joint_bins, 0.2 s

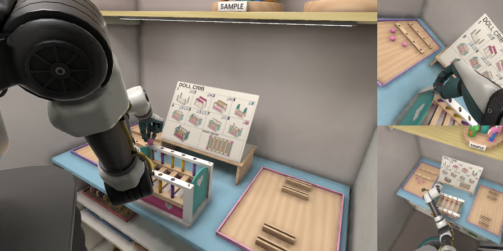R joints 20 12 89 -10 -79 36, 531 -371 178, 0 1 -100, 79 -62 0, 1, tips 24 44 121, 22 56 124, 5 63 125, -10 43 56, -22 42 51. Torso joints 440. Base. Camera -291 -217 601, 85 -33 -40, -35 -94 3

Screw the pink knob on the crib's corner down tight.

128 128 128 128 128 128 0 126 129 128 128 127 128 128 129 129 128 128 128 128 128 128 128 128 128 128
